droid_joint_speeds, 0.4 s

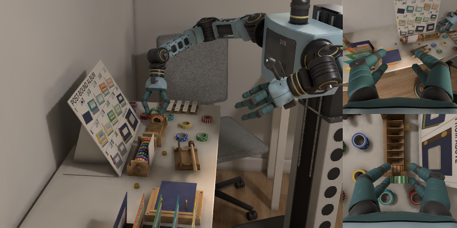R joints 59 69 -73 101 -85 58 -129, 496 -255 66, 20 42 -88, 90 -43 0, 35, tips 19 -26 131, 19 26 131, -19 28 131, -19 -28 131. L joints 62 126 -59 132 149 -39 38, 401 328 318, 65 -54 -53, -64 -77 0, 56, tips 19 36 131, 19 -36 131, -19 -36 131, -19 36 131. Torso joints 683. Base. Camera 942 1350 814, -28 -87 -42, -95 31 0

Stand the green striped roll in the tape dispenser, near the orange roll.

[-0.09, -0.01, 0.13, 0.07, 0.28, -0.30, -0.11, 0.68, 0.000, 0.000, 0.000, 0.000, 0.000, 0.000, 0.000, -0.003, -0.001, 0.000, 0.005, -0.003, 0.00, 0.00, 0.00, 0.00, 0.00, 0.00, 0.00, 0.49, 0.000, 0.000, 0.000, 0.000, 0.000, 0.000, 0.000, 0.000, 0.000, 0.000, 0.000, 0.000, 0.000, 0.000, 0.000, 0.000]
